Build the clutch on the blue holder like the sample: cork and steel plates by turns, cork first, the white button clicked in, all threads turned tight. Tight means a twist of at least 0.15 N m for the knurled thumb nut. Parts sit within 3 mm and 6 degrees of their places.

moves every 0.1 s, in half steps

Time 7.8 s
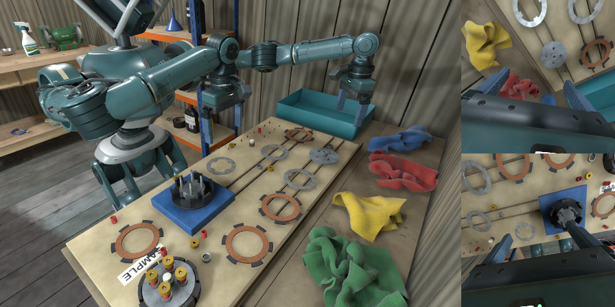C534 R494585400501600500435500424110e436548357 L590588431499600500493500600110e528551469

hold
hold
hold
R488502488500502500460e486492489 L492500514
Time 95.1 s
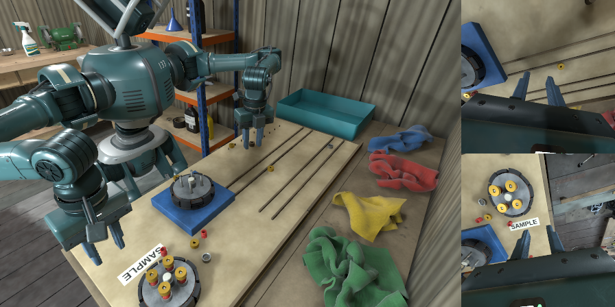C534 R442603321500600500435500424034e370561335 L518609422500600501593500537033e534559493

L614526558501474498500e502506577
L614526558501474498500
L613526560501474498500
L612526562501474498500
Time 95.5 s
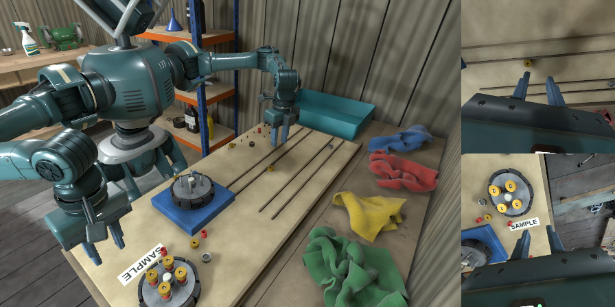C534 R442603321500600500435500424034e370560335 L541614434500600502584499554033e534561507

L615526561499474497500
L615526561499476497500
L613526560501476498500e496508521
L612526559500478500500e501504510
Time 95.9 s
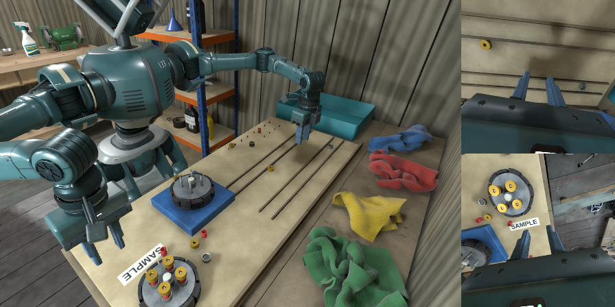C534 R442603321500600500435500424034e370560335 L562619445500600502575499566033e533564514

L613526560501478498500e501504498
L613526560501480498500e501510487
L613526557501484498500e502510473
L600528552499488497500e505514465
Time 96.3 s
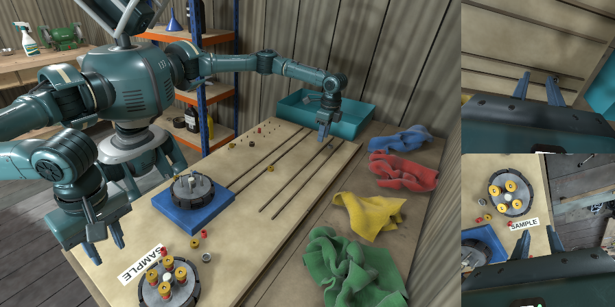C534 R442603321500600500435500424034e370560335 L585624458499600502565499576033e534566512

L578532541499490497500e505514461
L549526523501494498500
L523514509
L506504499
